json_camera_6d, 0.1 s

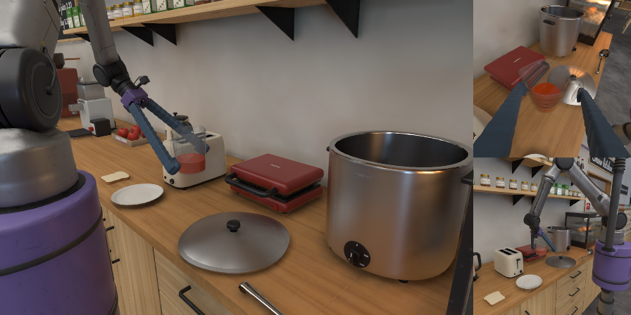R -158 3 1158, 68 73 -3, -38 31 -87, 175. Camera 568, -4 -95 -32
{"arm": {"position": [-0.158, 0.003, 1.158], "rotation": [0.625, -0.604, -0.494, -0.383, 0.315, -0.869], "gripper": 0.175}}

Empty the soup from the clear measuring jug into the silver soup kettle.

{"arm": {"position": [-0.136, -0.027, 1.122], "rotation": [0.615, -0.609, -0.501, -0.399, 0.308, -0.864], "gripper": 0.166}}
